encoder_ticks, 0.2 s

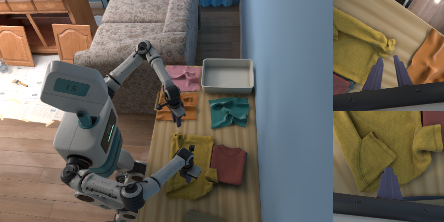R joints 102 19 -114 80 -75 73 -11, 518 -90 64, 0 0 -100, 93 -37 0, 0. L joints 120 45 -118 110 -72 78 -82, 429 208 143, 0 0 -100, -64 77 0, 28. Torso joints 305. Base. Camera 656 -701 1493, -18 58 -79, 98 14 -11
3210,2259,756,2963,1195,2877,1922,0,3414,2560,705,3295,1231,2934,1110,28,305,0,0,2048

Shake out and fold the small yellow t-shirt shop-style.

3219,2279,755,3012,1186,2872,1916,4,3403,2568,689,3311,1212,2913,1019,28,306,0,0,2048
